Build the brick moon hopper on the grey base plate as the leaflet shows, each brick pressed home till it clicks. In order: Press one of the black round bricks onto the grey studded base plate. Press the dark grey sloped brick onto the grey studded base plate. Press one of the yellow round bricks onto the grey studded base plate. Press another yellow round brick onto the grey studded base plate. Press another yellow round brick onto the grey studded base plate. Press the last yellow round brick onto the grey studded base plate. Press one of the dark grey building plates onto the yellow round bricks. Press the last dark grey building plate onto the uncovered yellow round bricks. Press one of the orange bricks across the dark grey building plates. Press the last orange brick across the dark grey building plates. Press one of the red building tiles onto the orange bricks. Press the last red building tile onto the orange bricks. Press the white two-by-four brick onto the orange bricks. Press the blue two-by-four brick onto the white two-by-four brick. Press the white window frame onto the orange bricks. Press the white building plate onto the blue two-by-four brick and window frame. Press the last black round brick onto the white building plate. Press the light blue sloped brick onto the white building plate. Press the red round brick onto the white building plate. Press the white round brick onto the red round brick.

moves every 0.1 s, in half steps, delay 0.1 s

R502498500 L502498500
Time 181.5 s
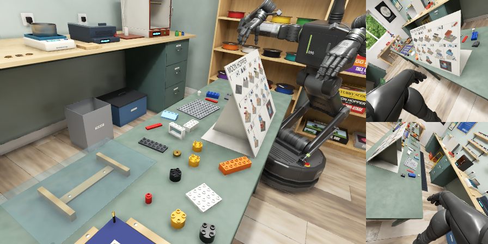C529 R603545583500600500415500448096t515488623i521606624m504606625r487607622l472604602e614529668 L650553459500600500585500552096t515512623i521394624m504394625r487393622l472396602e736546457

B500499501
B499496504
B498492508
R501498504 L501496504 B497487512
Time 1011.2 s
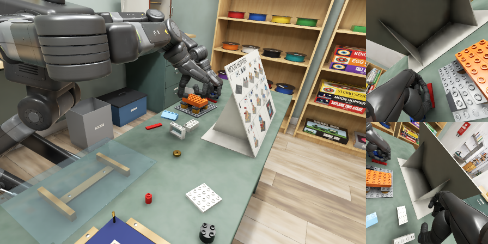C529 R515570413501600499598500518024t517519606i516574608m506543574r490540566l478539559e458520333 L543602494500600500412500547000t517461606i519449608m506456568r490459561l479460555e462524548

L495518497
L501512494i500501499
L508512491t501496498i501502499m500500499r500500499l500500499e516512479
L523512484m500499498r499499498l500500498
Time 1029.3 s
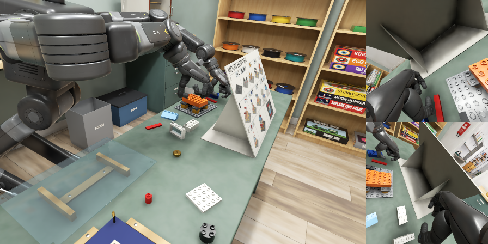C529 R515570413501600499598500518024t517519606i516574608m506543574r490540566l478539559e457520333 L552598490500600500412500547012t517472607i517433608m506456572r490460565l478460556e467523541

L495496497r500500501
L496488497t500501499l500500501
L496474497500494500500l501500501
L495458497500486500500
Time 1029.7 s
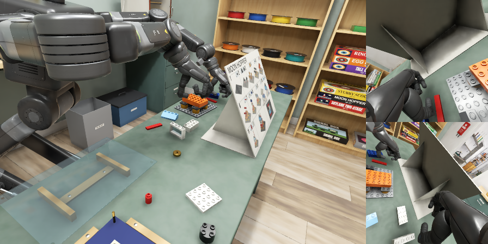C529 R515570413501600499598500518024t517519606i516574608m506543574r490540566l478539559e457520333 L552597490500600500412500547014t517473607i518432607m506456574r490460566l478460558e466522541

L495452497500472500500
L495460497502456500500l500501501e506460481
L495476497502444500500e509472477
L495490497500436500500e513492476
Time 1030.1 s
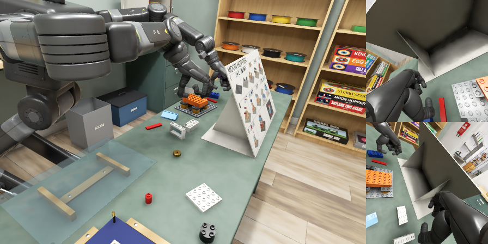C529 R515570413501600499598499518024t517519606i516574608m506543574r490540566l478539559e457520333 L552589490500600500405500530014t517474606i518432607m506456574r490460566l479461559e466515540

L495498497500434500500
L495502497500432500500
L495500497500432500500
L495502497500432500500
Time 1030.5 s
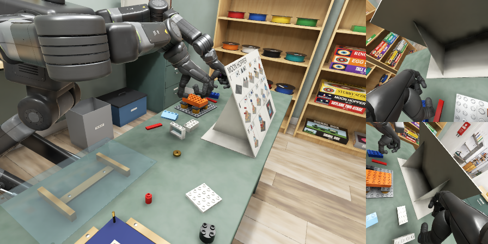C529 R515570413501600499598500518024t517519606i516574608m506543574r490540566l478539559e458520333 L551587490500600500401500485015t517474606i518432607m506456574r490460566l479461560e468512535

L496502497502432500500e526506442
L496502497502436500500
L495500497500446500500
L495502497500460500500
